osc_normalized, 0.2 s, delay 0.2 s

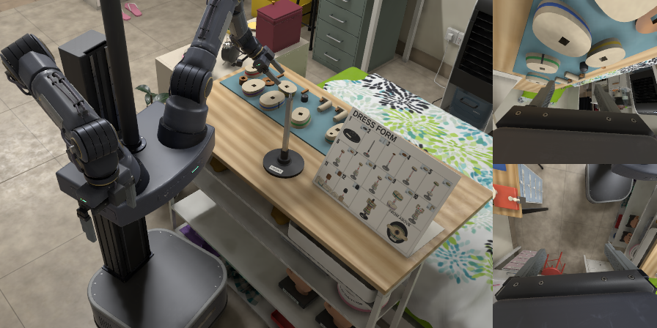R 322 -398 433, 0 0 -100, 0 100 0, 110. L 99 698 129, 67 26 -70, -37 93 0, 74. Base. Camera 980 -887 1320, -40 62 -68, 83 56 3

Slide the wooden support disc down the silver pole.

[0.000, 0.000, 0.000, 0.000, 0.000, 0.000, -1.00, -0.205, 0.159, -0.080, -0.019, 0.021, 0.441, -0.35, 0.000, 0.000, 0.000]
